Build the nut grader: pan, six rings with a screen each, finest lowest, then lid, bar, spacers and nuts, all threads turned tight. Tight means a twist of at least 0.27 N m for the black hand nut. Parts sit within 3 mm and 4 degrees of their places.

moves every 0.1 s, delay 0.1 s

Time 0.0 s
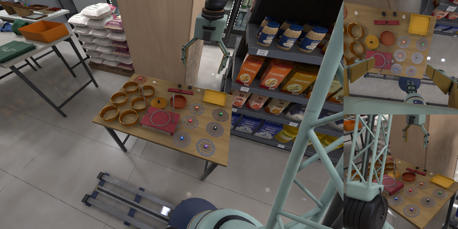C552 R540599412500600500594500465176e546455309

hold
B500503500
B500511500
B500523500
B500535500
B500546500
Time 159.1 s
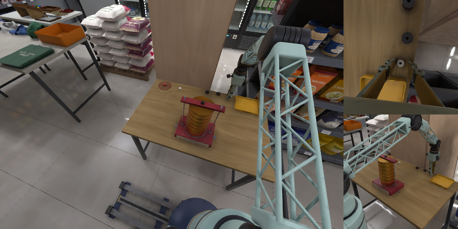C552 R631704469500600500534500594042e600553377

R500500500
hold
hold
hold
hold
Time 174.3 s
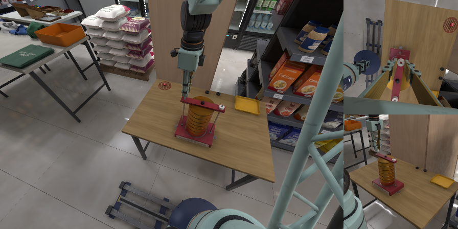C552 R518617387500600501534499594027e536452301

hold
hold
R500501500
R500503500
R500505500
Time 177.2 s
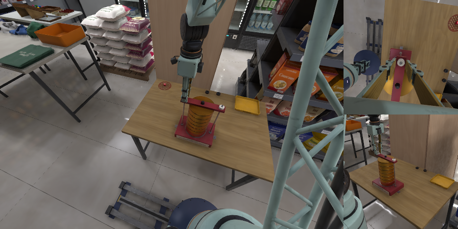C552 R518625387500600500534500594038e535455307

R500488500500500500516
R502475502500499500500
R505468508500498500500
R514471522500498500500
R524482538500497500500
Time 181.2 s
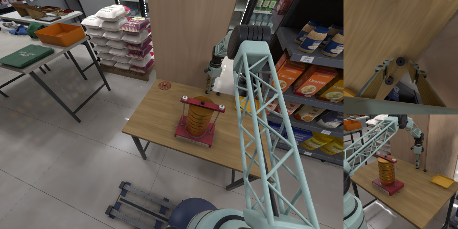C552 R585697486500600500485500599054e571554384

R499512499
R500513500
R500512500
R500508500
R500503500
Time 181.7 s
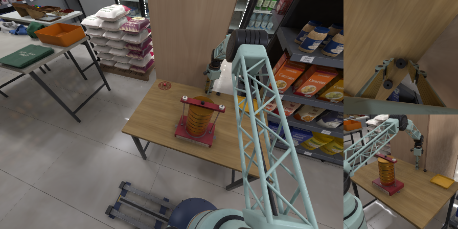C552 R585703485500600500485500599054e571558385

hold
R500500500500500500480
hold
R500501500
hold
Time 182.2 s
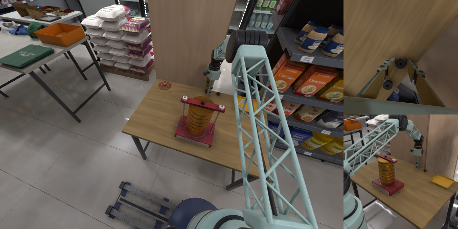C552 R585703486500600500485500599040e571558385

hold
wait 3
R500495499500499500500
R500489496500497500500
R498480488500496500500
R497473479500495500500
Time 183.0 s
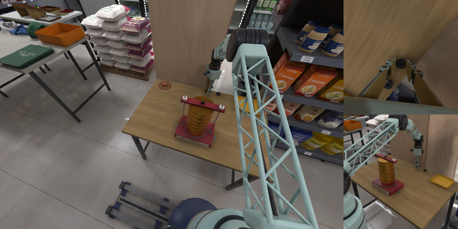C552 R585702485500600500483500599037e571556385

R495466469500493500500
R495461463500492500500
R494460459499491500500
R494460458498490500500
R494461458497489500500
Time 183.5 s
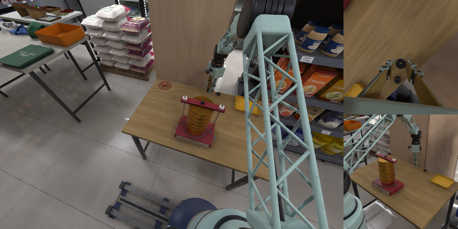C552 R582685469501600502471498596037e570528375

R494461458497487500500
R495461457497486501500
R495461457497485501500
R495461458497484500500
R494461458497483500500
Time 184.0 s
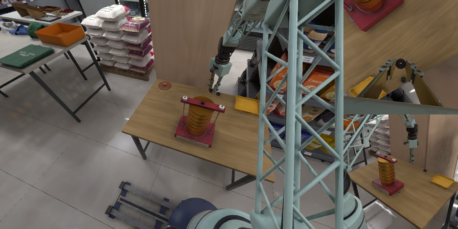C552 R579663445500600503447498585037e567496355

R494461458497483500500
R495461458497483500500
R494460459497483500500
R495460459497484500500
R495459459497484500500
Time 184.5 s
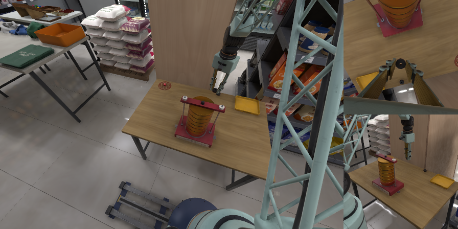C552 R576645426501600503426499567037e565478340

R496460460497485501500
R496460460497486501500
R496460459497488500500
R495462457497489500500
R495467455497491500500
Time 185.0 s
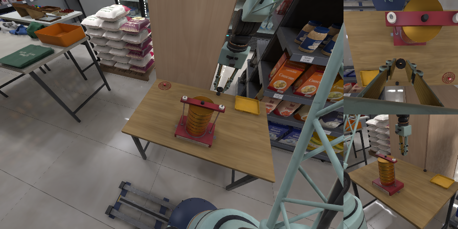C552 R573623403501600502411499545037e561457312

R495476454497492500500
R494485456497493500500
R495496464497493501500
R497503472498494501500
R498508484
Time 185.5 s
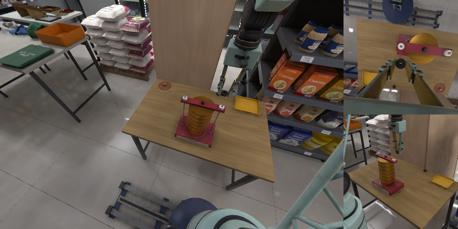C552 R570614383501600502406500533037e559449296

R499508492498499500500
hold
R500502500
hold
hold
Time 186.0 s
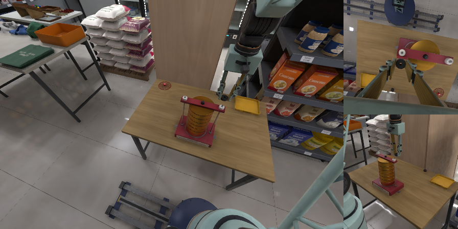C552 R570617378500600500405500530037e559448296

R499500495
R497499489
R495499483
R494500482
R495501484
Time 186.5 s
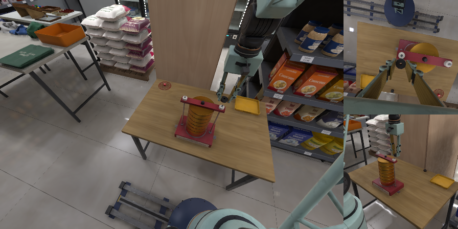C552 R569617374500600500405500530037e558447293

R496502488
R498502493
R499503497
R500504499
R500505500
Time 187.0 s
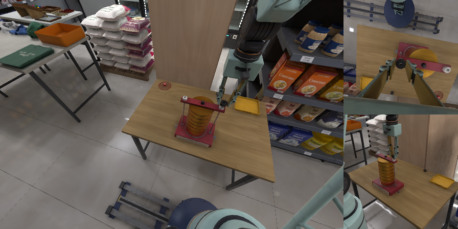C552 R567618369500600500405500530037e558446290

R500504500
R500504501
R500504500
R500504500
hold
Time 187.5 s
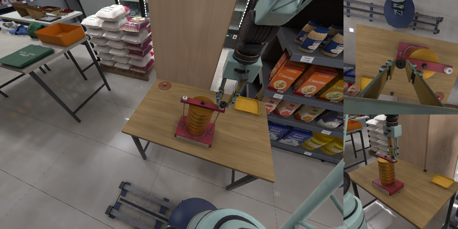C552 R567620369500600500405500530037e558447291

hold
R500501500500517500500
R500502500500534500500
R499502500500542500500
R499502500500542500500
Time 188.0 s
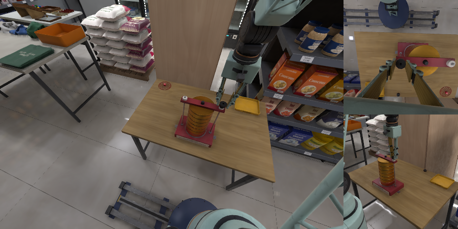C552 R567620369500600500414500551037e558447292

R499502500500543500500
R500502500500543500500
R500502500500543500500
R500502500500543500500
R500502500500542500500
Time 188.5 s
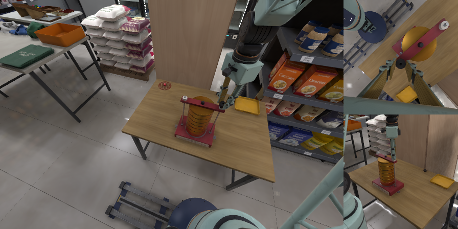C552 R567620369500600500480500598037e558447292

R500502501500542500500
R500502501500543500500
R500502501500543500500
R500502501500542500500
R500502501500543500500
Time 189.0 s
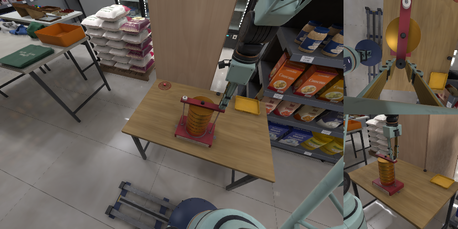C552 R567620369500600500552500585037e558447292

R500502501500543500500
R500502501500543500500
R500502501500542500500
R501502501500542500500
R501502500500543500500
